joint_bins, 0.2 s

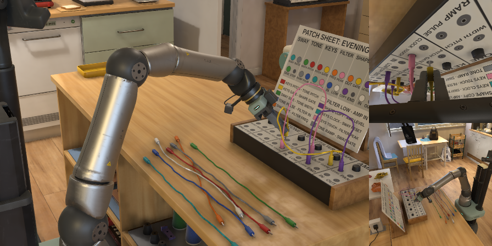R joints -26 21 -14 88 -41 53 77, 658 30 108, 51 -48 -71, 68 73 -1, 11. Torso joints 270. Base. Camera -234 -982 677, 45 80 -39, 87 -49 0

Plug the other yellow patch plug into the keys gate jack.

134 134 128 122 131 124 122 0 128 128 128 128
